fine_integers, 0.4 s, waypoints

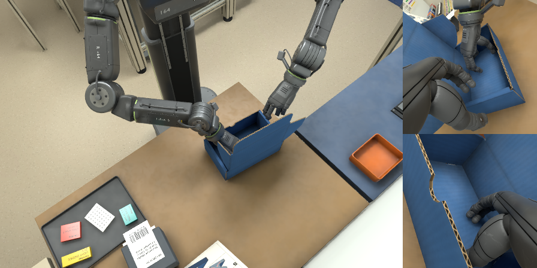R 530 -48 14, 0 0 -100, 79 61 0, 56, tips 13 5 104, 19 74 105, 6 72 105, -8 34 56, -18 33 50. L 510 114 123, 1 -2 -100, -34 94 -2, 41, tips 13 -12 104, 20 -66 105, 5 -66 105, -8 -34 55, -18 -33 50. Base. Camera 893 -281 938, -45 17 -88, 45 89 -6
52985,-4764,1434,13900,28141,41,5620,1298,452,10437,1926,7415,10491,585,7248,10464,-813,3365,5572,-1814,3297,4979,51043,11357,12296,-5458,30918,-348,4098,1260,-1229,10440,1969,-6564,10519,517,-6610,10540,-807,-3395,5516,-1772,-3285,4979,0,0,0

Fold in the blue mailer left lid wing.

52811,-4783,190,13892,28181,16,5335,1368,852,10512,2027,7329,10496,657,7642,10663,-817,3404,5506,-1800,3305,4976,53336,17651,13599,-4719,30718,-2330,2439,1267,-1712,10441,1966,-5780,10516,516,-5790,10538,-807,-3395,5616,-1739,-3289,4921,-2,1,0
